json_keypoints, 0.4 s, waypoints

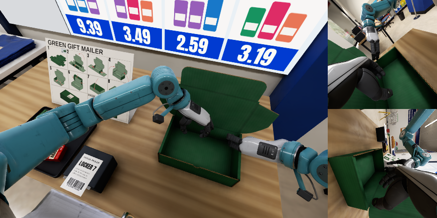R 466 -129 127, 64 16 -75, -13 99 10, 42, tips 15 18 124, 21 75 126, 4 75 125. L 450 25 128, 0 0 -100, -16 99 0, 42, tips 15 -19 124, 21 -75 125, 4 -75 125. Base. Head 19 50. Camera 146 26 595, 61 21 -77, 33 -94 0
{"right": {"points": [388.9, -147.9, 217.6, 469.8, -159.1, 124.4, 461.7, -97.9, 130.5], "thumb": [15.0, 18.1, 124.2], "index": [21.2, 74.8, 125.6], "middle": [4.3, 75.3, 125.5]}, "left": {"points": [449.6, 25.0, 248.0, 444.8, 55.4, 128.0, 454.9, -5.3, 128.0], "thumb": [15.0, -18.8, 124.5], "index": [21.1, -75.2, 125.0], "middle": [4.1, -75.4, 125.0]}, "base": [0.0, 0.0, 0.000], "head": [0.337, 0.874]}

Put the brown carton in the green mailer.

{"right": {"points": [394.5, -172.7, 231.2, 466.8, -187.3, 131.6, 468.0, -126.5, 142.8], "thumb": [15.0, 17.7, 124.2], "index": [21.2, 75.2, 125.1], "middle": [4.3, 75.4, 125.5]}, "left": {"points": [448.7, 63.6, 261.6, 441.2, 96.7, 140.1, 463.8, 22.1, 143.4], "thumb": [15.0, -8.1, 124.5], "index": [21.2, -85.0, 125.0], "middle": [4.1, -85.0, 125.0]}, "base": [0.1, -0.1, 0.000], "head": [0.340, 0.874]}
